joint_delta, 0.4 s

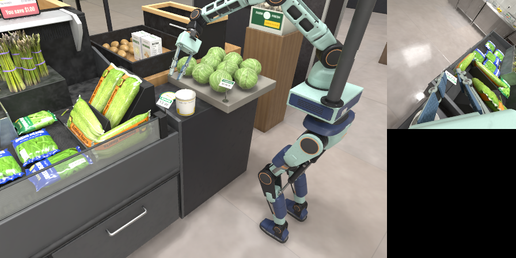R joints -41 44 -13 75 63 66 25, 464 521 1085, -24 70 -67, 46 69 56, 31. Torso joints 394. Camera -410 1216 1584, 60 -55 -58, -67 -74 0

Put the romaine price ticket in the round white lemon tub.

R502590486363454475486500
